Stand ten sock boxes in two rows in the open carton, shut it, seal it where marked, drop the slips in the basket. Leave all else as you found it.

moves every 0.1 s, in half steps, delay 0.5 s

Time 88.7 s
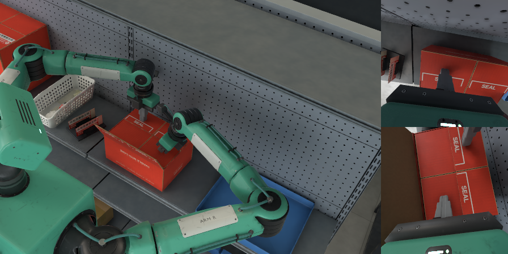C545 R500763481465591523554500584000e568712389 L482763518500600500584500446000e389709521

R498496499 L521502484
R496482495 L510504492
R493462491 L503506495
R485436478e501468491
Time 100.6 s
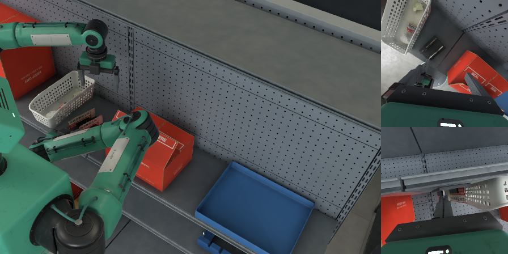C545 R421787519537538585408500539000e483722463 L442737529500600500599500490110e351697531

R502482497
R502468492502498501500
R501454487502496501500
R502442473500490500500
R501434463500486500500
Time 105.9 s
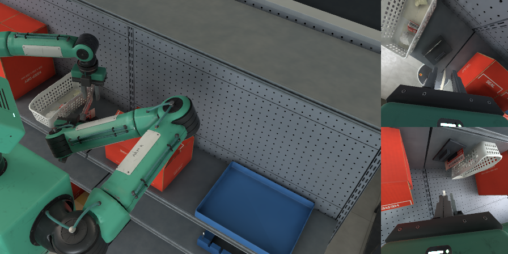C545 R431750503510537592401500511000e511692448 L434750529500600500599500490035e342705532

hold
hold
hold
hold
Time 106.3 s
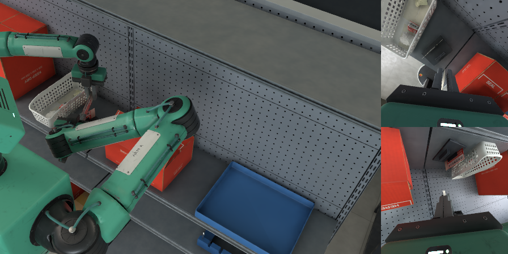C545 R431750503510537592401500511000e511692448 L434750529500600500599500490000e342705532

L495498497499500502500
L483498497499500506500
L471498494497500512500
L461498491494500518500
L459498490493500517500
R501498498501500498500 L460500488491500511500
L465500489493500505500
L471498490495500501500
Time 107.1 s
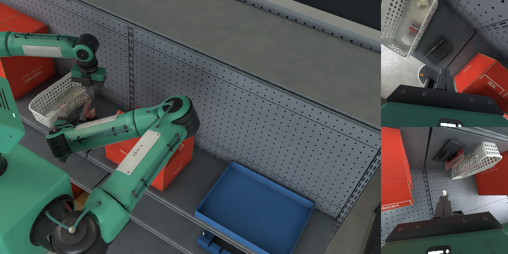C545 R431750503510538592401499511000e511692448 L431751529497600500599503490000e341705532

L481498493e481498496
Re502496497 L491498495
L499498497500500500500
L502496497
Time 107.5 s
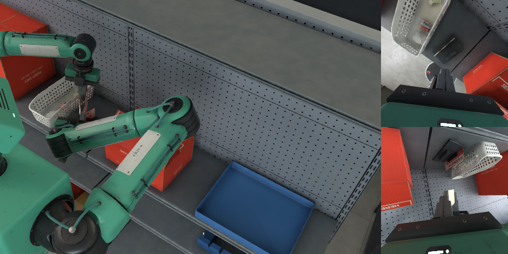C545 R431750503510537592401500511000e511692448 L423751528488599495599511489000e337705531

hold
R504494493500502504500
R512488488500504512500
R526480480498508527500
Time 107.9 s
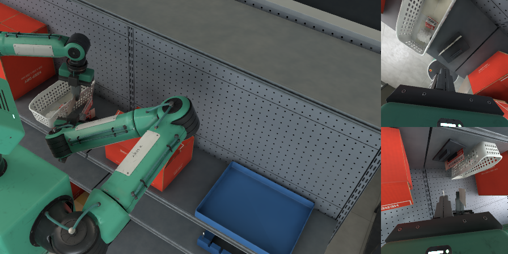C545 R431749503510537592401500511000e511691447 L420751527488599493599511489000e334704531

R541470473496514542500
R558460472495520555500
R572454475495526564500
R583452481495528569500
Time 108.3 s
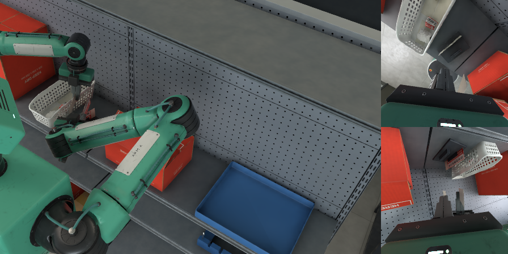C545 R432749502510538592401498511000e512692446 L420751527488599493599511489000e334704531

R590454485493530570500
R589460487492532569500 L508496491500504500500
R585462482490532568500e569532394 L522490478499510497500
R577466476491534567500 L544480461501518494500
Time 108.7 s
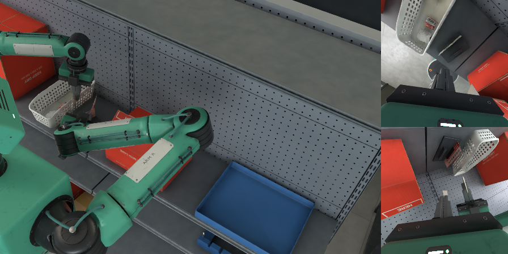C545 R441743498507543590408467523000e529698434 L420751527488599493599511489000e334704531

R573470471491536567500 L565470445503528490500
R567474465489536566500 L580464435504536489500
R562478462488536565500 L584464431503538490500e582480502
R554480460488540565500 L584466431503536490500e587478498
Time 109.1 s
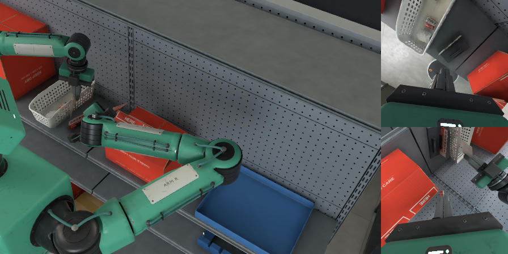C545 R459734495503551586443430543000e546706412 L421750526488599493599511487000e336704531

R549484457486542564500 L582472435503534490500e585480494
R542488455484542563500 L581490445503528490500
R537492457484542563500 L576518461501516494500
R532494461483544560500 L568542479499508497500
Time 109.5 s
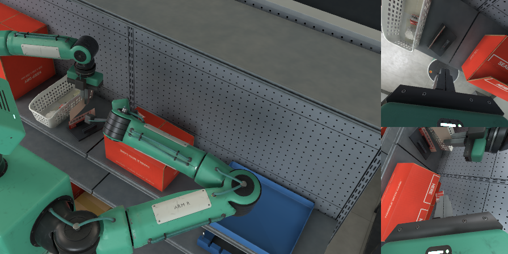C545 R474728489499557582494418557000e554711394 L435745515494600497594505467000e350701532

R528498463482544559500e506502446 L556556500
R526502471482546559500e503502455 L536556514
R523504481483548557500 L519554518
R524510495481548556500 L510546515
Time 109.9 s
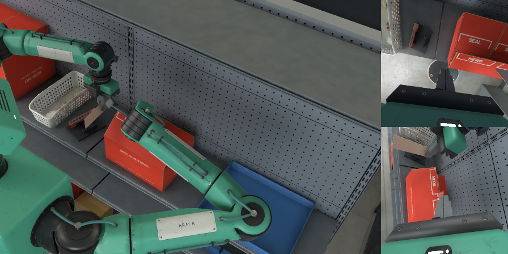C545 R484725480494564577547434558000e557715380 L452741503499600500585501447000e367699530

R528512512479548555500 L504534509
R529516526478550554500 L500522504
R524518537477552551500 L497512501
R521522547478552550500 L497504501
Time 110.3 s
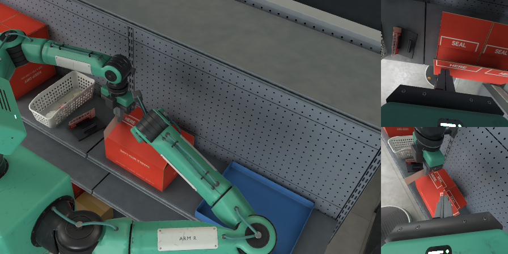C545 R491725473490570571585469542000e558716370 L463752503499600500584500445000e375705529

R516526556478554550500 L497500501
R511528557477552547500
R506526557478548541500e492512558
R502520548484538532500e493502544
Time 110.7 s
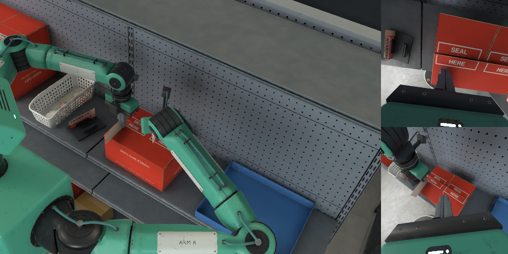C545 R497729476486575564599511509000e558718372 L464759505500600500584500445000e375708530

R499514534490526522500e493504531
R498506520495514513500
R497504505498506503500 L497500498
R498498499500502500500 L497500498501500498500
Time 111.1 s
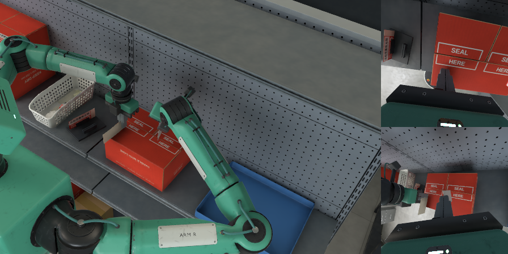C545 R500734487482580557585542469000e556721382 L464759505499600499584500445000e375708530

hold
hold
hold
R496498500
